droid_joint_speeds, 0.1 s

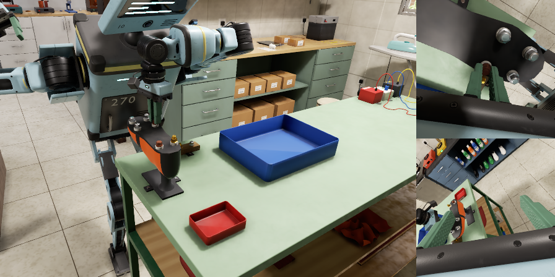R joints 150 114 -28 137 -53 100 59, 201 -403 1182, 86 8 -51, -16 -90 -40, 110. L joints 146 7 -93 99 -66 87 16, 404 -45 974, -1 0 -100, -97 -25 1, 13. Torso joints 322. Base. Camera 1220 -382 1354, -75 49 -45, 53 85 4

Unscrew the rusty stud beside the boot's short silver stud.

[0.00, 0.00, 0.00, 0.00, 0.00, 0.00, 0.00, 0.00, 0.20, -0.02, -0.21, 0.00, 0.18, -0.19, 2.00, 1.00, 0.000, 0.000, 0.000, 0.00]
